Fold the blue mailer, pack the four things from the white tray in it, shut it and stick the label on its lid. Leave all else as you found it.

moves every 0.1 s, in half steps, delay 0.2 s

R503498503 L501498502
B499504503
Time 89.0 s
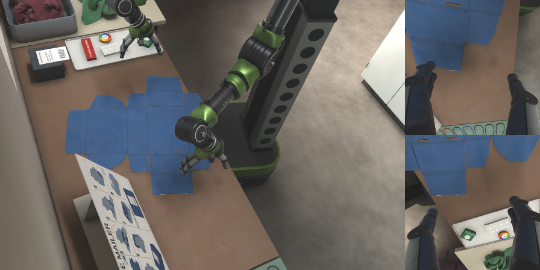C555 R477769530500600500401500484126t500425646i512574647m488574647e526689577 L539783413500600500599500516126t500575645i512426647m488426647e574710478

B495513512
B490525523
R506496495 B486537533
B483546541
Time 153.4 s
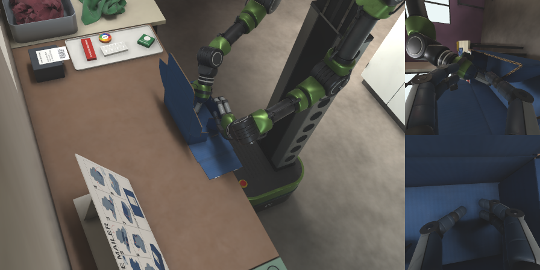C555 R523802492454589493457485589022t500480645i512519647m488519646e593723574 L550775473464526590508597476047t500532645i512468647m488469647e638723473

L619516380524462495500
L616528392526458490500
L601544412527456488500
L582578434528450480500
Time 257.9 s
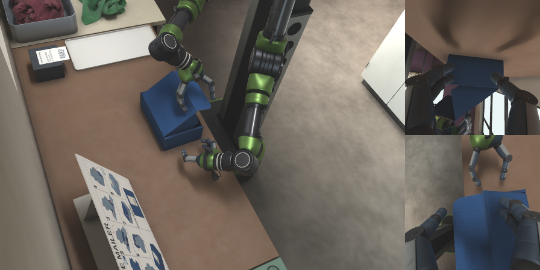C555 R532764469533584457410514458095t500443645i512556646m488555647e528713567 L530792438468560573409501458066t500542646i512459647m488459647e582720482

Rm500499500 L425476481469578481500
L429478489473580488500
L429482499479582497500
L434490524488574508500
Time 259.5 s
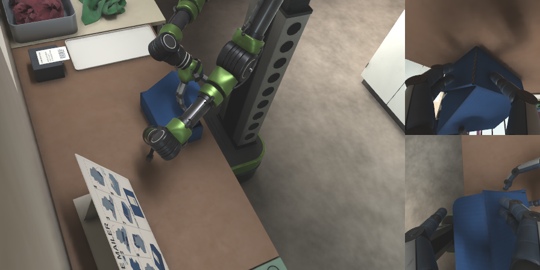C555 R532764469533584457410514458095t500443645i512556646m488555646e528713567 L507792445531581550412505547066t500542646i512459647m488459647e556711470

R498498505498498505500t500513500i500488500m500487500 L506498504500498500500
R499500507495496509500t500513500i500488500m500488500 L507498506500496500500
R499500507493496514500t500501500i500499500m500500501 L508496507500494500500
R499500507490496518500t500501500i500500501m500501500 L508496507
R498502505489498520500i500501500m500501500
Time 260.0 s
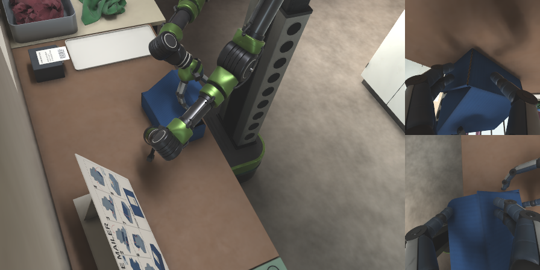C555 R531764469531584456410510457072t500456645i512544646m488545646e528713567 L507792446531581551411505546066t500542646i512459647m488459647e557711470

R498506505488498523500t500508500i500493500m500492500
R497512503486500528500t500509500i500492500m500492500
R496518502484500532500
R498522501482500537500t500506500i500495500m500494500
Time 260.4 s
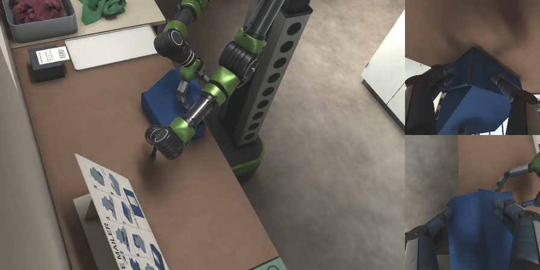C555 R531764470522585452411498455069t500457645i512543647m488545647e530715571 L508792446530581551411505544066t500542646i512459647m488459647e558712472

R496522500482500537500t500506499i500495499m500494499
R490522498484500532500t500506499i500495499m500495499
R485520496488500523500t500506499i500496499m500495499
R481518491491500515500t500506500i500496500m500495500
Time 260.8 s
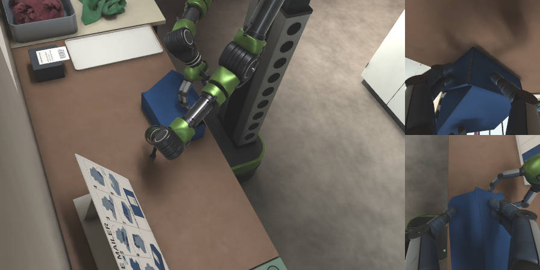C555 R530768469506582444413476456057t500463645i512536646m488538646e534718576 L508792446530581551411505544066t500542646i512459647m488459647e558712471

R478518490i500498500m500496500
R474520487501502502500t500503500m500498500
R475520489504502498500t500502500i500501501m500500501
R481522491t500501500
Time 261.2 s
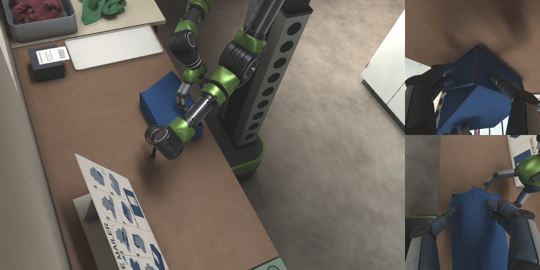C555 R527771468499580440416467457051t500465645i512532646m488535646e535718578 L508792446530581551410505544066t500543646i512459647m488459647e558712471

R489524496503502503500t500501500i500502500m500501500
R496526500501502506500t500501500
R501526502501502511500t500501500 Lt500498500
R506528504499502512500
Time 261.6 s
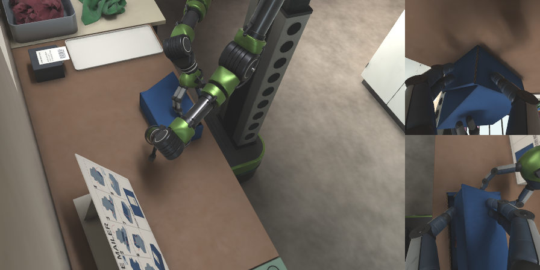C555 R524775466498581442415468457054t500464645i512534646m488536646e533717574 L508792446530581551410505544067t500543646i512459647m488459647e558712471

R509526505501502511500
R511518506t500502500
R512510508508502494500i500501500
R517504508517502479500
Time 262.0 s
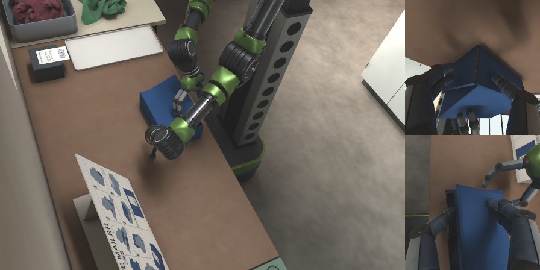C555 R525778467493581442417463458057t500462645i512534646m488538646e534717575 L508792446530581551410505544067t500543646i512459647m488459647e558712471

R517500508524502471500 Lt500497500
R517500508528502470500
R516506506529502471500
R516516506530502475500m500493500
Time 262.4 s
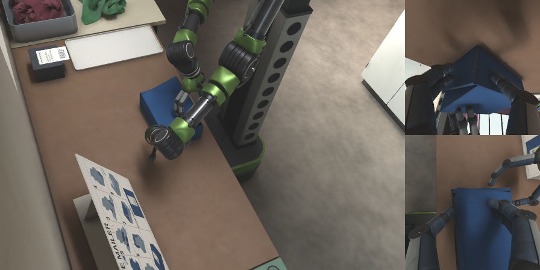C555 R527779468502587451413477456060t500462645i512535646m488544646e533715571 L508792446530581551410505544065t500542646i512459647m488459647e558712471

R516522506529502478500t500495500i500506500m500498500 Lt500501500
R513524505525502482500
R509520505518502487500
hold
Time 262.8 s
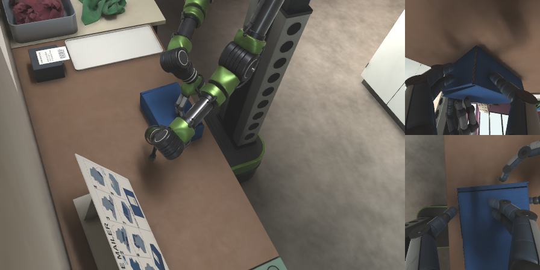C555 R529782468512592463411493455061t500461645i512537646m488541646e531712564 L508792446530581551411505544065t500541646i512459647m488459647e558712472

Rm500498501
hold
hold
R502484505t500504500i500496500m500494501 L499492494t500496500i500504500m500504500
